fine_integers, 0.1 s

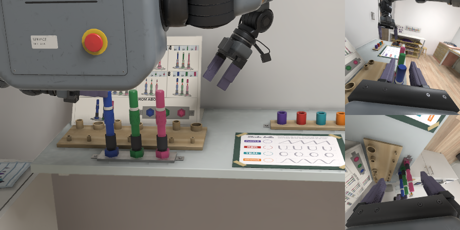R 467 -215 200, -29 54 -79, -88 -48 0, 94. L 360 74 202, 3 -99 -11, -100 -3 0, 39. Base. Camera -1018 -364 621, 93 17 -33, 17 -98 -4
46660,-21502,19998,-23133,13810,7970,9363,35959,7427,20194,13108,-12804,11762,3918,0,0,0

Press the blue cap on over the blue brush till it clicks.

46658,-21505,19974,-23135,13810,7970,9363,35964,7335,21585,12568,-12275,12124,3918,-7,-22,1
